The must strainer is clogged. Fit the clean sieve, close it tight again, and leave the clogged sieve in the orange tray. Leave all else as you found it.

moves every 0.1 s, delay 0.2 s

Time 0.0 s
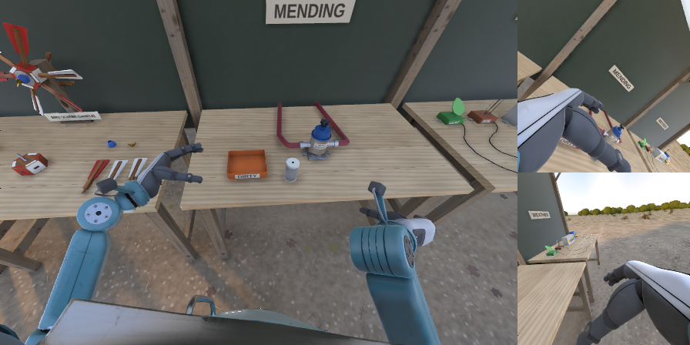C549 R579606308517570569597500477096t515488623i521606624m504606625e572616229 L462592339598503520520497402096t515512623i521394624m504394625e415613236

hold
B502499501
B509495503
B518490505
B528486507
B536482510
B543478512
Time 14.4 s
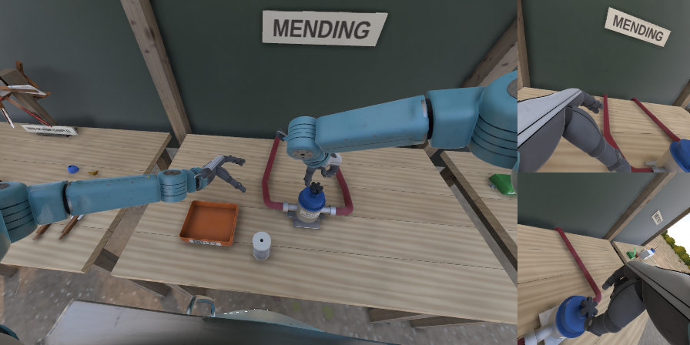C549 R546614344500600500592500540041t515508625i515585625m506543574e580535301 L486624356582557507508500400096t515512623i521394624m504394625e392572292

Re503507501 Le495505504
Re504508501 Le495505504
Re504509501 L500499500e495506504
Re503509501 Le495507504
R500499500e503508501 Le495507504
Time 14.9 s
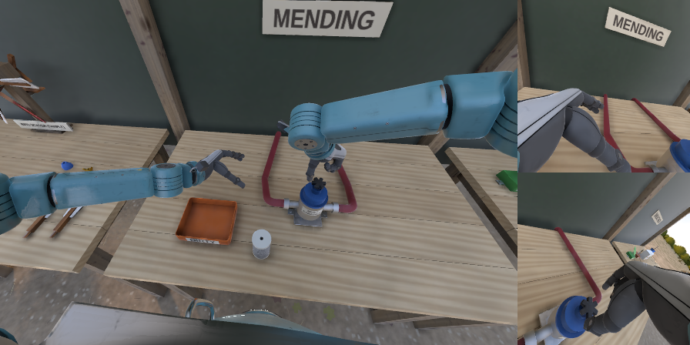C549 R545606342500600500592500539041t515508625i515585625m506543574e581531300 L486616354582557507509500400096t515512623i521394624m504394625e389567293

Re503509501 Le495507504
Re503510501 Le495508504
Re503510501 Le495509504
Re503511501 L500500500e495509504
Re503511501 Le495509504
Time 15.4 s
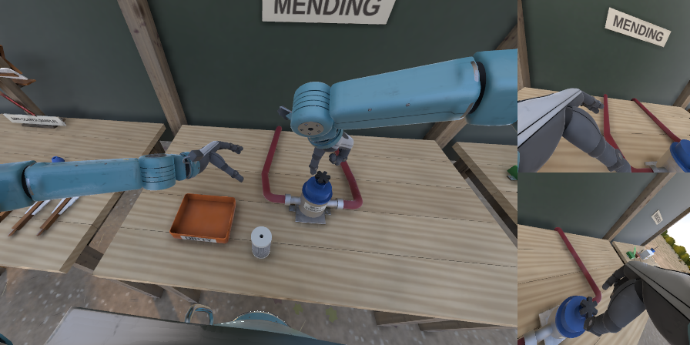C549 R545595339500600500592500539041t515508625i515585625m506543574e583525297 L486605352582557507509500400096t515512623i521394624m504394625e386560292

R500500500e503512501 L500500500e496510504
Re503512502 Le496510503
Re502510501 Le497509503
R500500500e501508501 L500500500e497507503
R500501500e501507501 Le498507502
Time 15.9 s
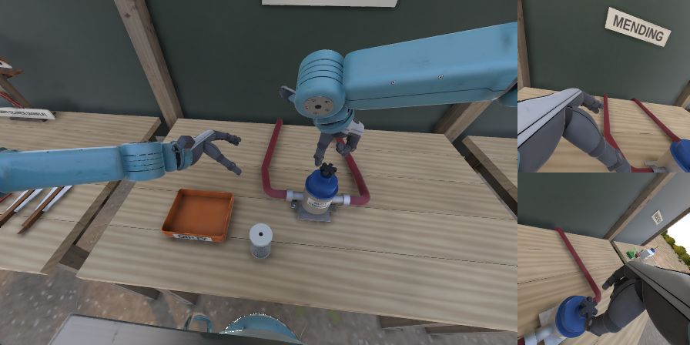C549 R545583335500600500592500539041t515508625i515585625m506543574e585518294 L485593348582557507509500400096t515512623i521394624m504394625e384553290

Re501506501 Le499506501
hold
Re500503501 L500501500e500503501
Le500502501
hold
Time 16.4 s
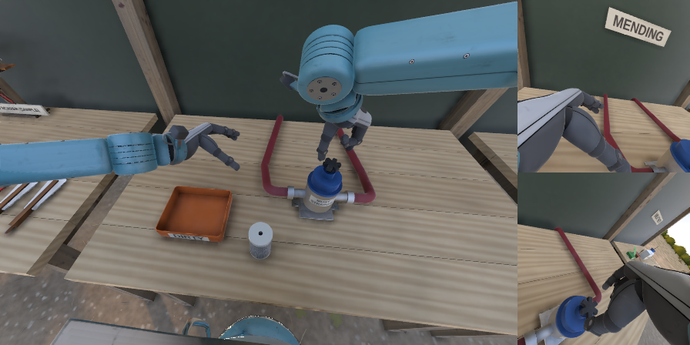C549 R544577333500600500592500540041t515508625i515585625m506543574e585515292 L485587346582557507509500400096t515512623i521394624m504394625e382550289

hold
R500501500
hold
hold
R500511500t500504500i500496500e496499501
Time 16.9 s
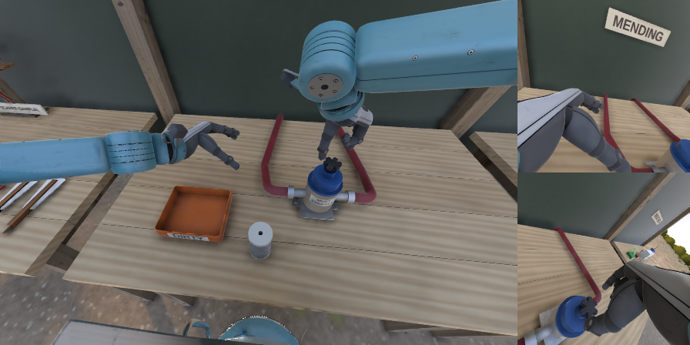C549 R544576333500600500592500539041t515508625i515585625m506543574e585515292 L485586345582557507509500400096t515512623i521394624m504394625e382549289

R500522500500499499500t500510499i500489499m500500499e495500502
R501525500t500501500i500499500m500500499e495503503
R500521500t500505500i500495500
R500513500t500498500i500503500m500500501
Ri500502500m500500501
